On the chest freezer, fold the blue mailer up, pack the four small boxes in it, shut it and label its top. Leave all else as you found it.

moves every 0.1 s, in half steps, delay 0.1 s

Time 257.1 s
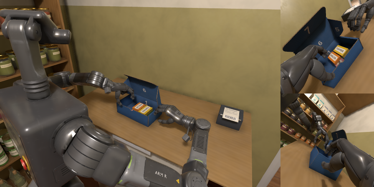C529 R525631418435558549454418535029t515524624i521568625m504568625r488571621l472573609e536627320 L477624448523596513414527457064t515492625i523413625m506414625r490460566l478461560e379602472

R524454504479528489500i500501500e519464462 L426474548498524504500
R516452514473536486500 L434468557499520503500
R508452521469540484500 L442466562498518501500
R508452524469542481500 L450462567498516501500
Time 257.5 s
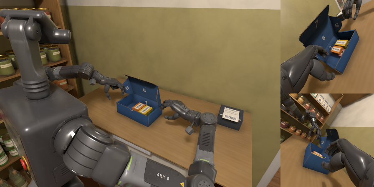C529 R531625418445566551455425549030t515524624i521569625m504569625r488571621l472573609e540621314 L464621456522597508407523471064t515492625i523413625m506414625r490460566l478461560e355594469

R509450525469544481500 L468460570499512498500
R509450525471544483500 L490458570502506496500
R509452525469542484500 L511456574503502493500
R509452525469542484500 L523456575502498492500
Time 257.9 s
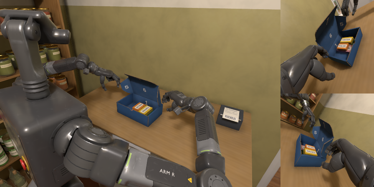C529 R534615423471584547467446577031t515524624i521570625m504569625r488571621l472573609e545608310 L456613470523597506405524480064t515492625i523413625m507414625r490460566l478461560e345589465

R510452527471544483500 L525460567500498493500
R510454527471544483500 L522468550501498494500
R508462521477534486500 L512478530502498496500
R504478510489518493500 L505490511
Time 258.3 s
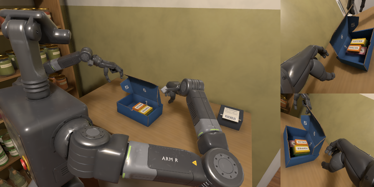C529 R536608427490593535484464592031t515524624i521570625m504569625r488571621l472573609e548594316 L460606483527596506406528479064t515492625i523414625m506414625r490460566l478461560e350589468

hold
R500498496500502500500
hold
hold
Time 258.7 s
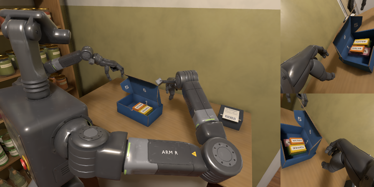C529 R537604429498596529493471596031t515524624i521570625m504569625r488571621l472573609e549591319 L461604486528596507407529479064t515492625i523413625m506414625r490460566l478461560e351589468

hold
L499498498
L501498497
hold
L500498496
hold
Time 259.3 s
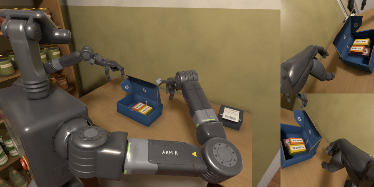C529 R537604429498596529494471596031t515524624i521570625m504569625r488571621l472573609e549591319 L461604485528596507407529479064t515492625i523413625m506414625r490460566l478461560e352589468

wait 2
Lt500502500i500499501m500499500
Lt500506500i500494501m500496500r500501505l501501501
Lt500513500i499490501m499489501r499497528l501502516
Lt500516499i498485499m498484500r497470552l499488540
Lt500514498i498490499m498484500r495438548l493455546
